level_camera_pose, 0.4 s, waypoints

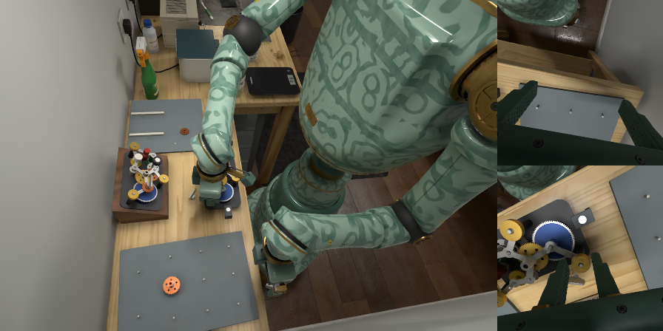R -20 655 323, -1 100 -1, -4 -1 -100, 31. L 120 639 149, 0 100 -1, 14 -1 -99, 110. Base. Camera 731, 10 84 54, 99 -12 0
R495664331499600499496499400031 L530660287500600499514499401110 B500500500

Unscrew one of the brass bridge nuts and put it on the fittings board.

R495664331499600499484499401013
